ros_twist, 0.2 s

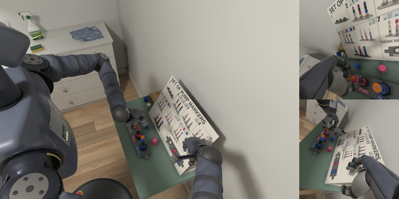R 519 -157 203, 0 0 -100, 34 94 0, 45, tips 15 16 124, 23 77 125, 6 77 125, -10 40 66, -22 40 60. L 403 130 125, -4 1 -100, -77 -64 3, 30, tips 16 -22 125, 25 -68 126, 6 -68 126, -10 -43 58, -22 -41 53. Camera 243 -423 929, 26 63 -73, 91 -41 -3

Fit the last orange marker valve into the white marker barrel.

right_twist: {linear: {x: 0.000, y: 0.000, z: 0.000}, angular: {x: 0.00, y: 0.00, z: 0.00}}
right_gripper: {position: 0.045}
right_thumb: {thumb_x: 0.000, thumb_y: 0.000, thumb_z: 0.000}
right_index: {index_x: 0.000, index_y: 0.000, index_z: 0.000}
right_middle: {middle_x: 0.000, middle_y: 0.000, middle_z: 0.000}
right_ring: {ring_x: 0.000, ring_y: 0.000, ring_z: 0.000}
right_little: {little_x: 0.000, little_y: 0.000, little_z: 0.000}
left_twist: {linear: {x: 0.003, y: 0.006, z: 0.043}, angular: {x: 0.00, y: 0.00, z: 0.00}}
left_gripper: {position: 0.039}
left_thumb: {thumb_x: 0.000, thumb_y: 0.000, thumb_z: 0.000}
left_index: {index_x: 0.000, index_y: 0.000, index_z: 0.000}
left_middle: {middle_x: 0.000, middle_y: 0.000, middle_z: 0.000}
left_ring: {ring_x: 0.000, ring_y: 0.014, ring_z: 0.016}
left_little: {little_x: 0.005, little_y: 0.007, little_z: 0.017}
